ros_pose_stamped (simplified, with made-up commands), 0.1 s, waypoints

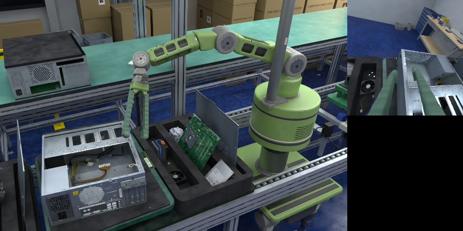R -12 876 1076, -61 36 -71, 10 92 38, 56. Camera -1045 1199 1846, 76 -37 -53, -44 -90 0
pose: {position: {x: -0.0118, y: 0.8757, z: 1.0756}, orientation: {x: 0.014, y: -0.924, z: -0.199, w: 0.327}}
gripper: {position: 0.0560}

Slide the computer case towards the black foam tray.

pose: {position: {x: -0.0217, y: 0.8818, z: 1.0594}, orientation: {x: 0.015, y: -0.924, z: -0.200, w: 0.325}}
